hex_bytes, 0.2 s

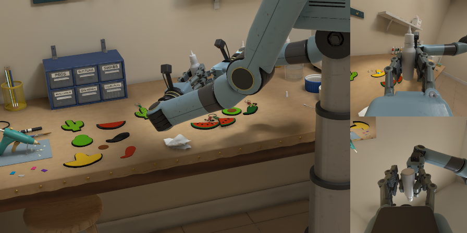R 35 605 1655, -70 12 -70, 68 -16 -71, 52. L 31 558 1663, 46 -25 85, 84 -17 -51, 29. Camera 815, -2 39 92, 100 6 0

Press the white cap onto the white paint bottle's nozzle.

7FE7FC79D8008008007FE800800800800800800CA3
